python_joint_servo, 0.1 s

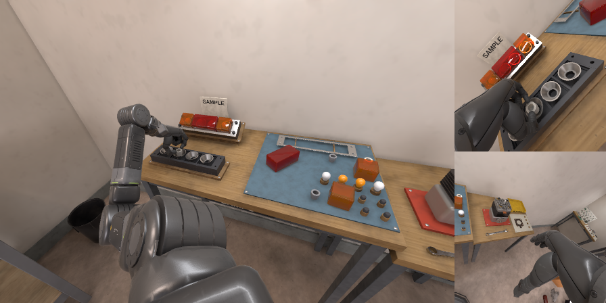R joints 122 26 -71 102 -95 107 -106, 431 -57 338, 0 0 -100, 100 0 0, 96, tips 15 -12 123, 21 106 124, 4 106 125, -13 107 122, -28 104 102. L joints -34 38 98 97 64 -97 -24, 64 712 55, 0 -1 -100, -84 -54 0, 10, tips 17 -28 107, 18 -64 108, 6 -44 69, -10 -41 61, -22 -40 55. Torso joints 248. Base. Head 69 36. Camera 62 85 485, 25 76 -60, 93 -36 -7
right.servo_j([2.132, 0.449, -1.234, 1.779, -1.665, 1.860, -1.850])
right.gripper.move(0.096)
right.move_thumb(0.015, -0.012, 0.123)
right.move_index(0.021, 0.106, 0.124)
right.move_middle(0.004, 0.106, 0.125)
right.move_ring(-0.013, 0.107, 0.122)
right.move_little(-0.028, 0.104, 0.102)
left.servo_j([-0.592, 0.668, 1.712, 1.690, 1.124, -1.687, -0.425])
left.gripper.move(0.010)
left.move_thumb(0.017, -0.028, 0.107)
left.move_index(0.018, -0.064, 0.108)
left.move_middle(0.006, -0.044, 0.069)
left.move_ring(-0.010, -0.041, 0.061)
left.move_little(-0.022, -0.040, 0.055)
torso.move(0.248)
base.move(0.000, 0.000, 0.000)
head.move(1.201, 0.621)

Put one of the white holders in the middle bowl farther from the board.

left.servo_j([-0.591, 0.665, 1.708, 1.693, 1.121, -1.684, -0.424])
left.gripper.move(0.007)
left.move_thumb(0.017, -0.030, 0.105)
left.move_index(0.018, -0.062, 0.107)
left.move_ring(-0.010, -0.041, 0.062)
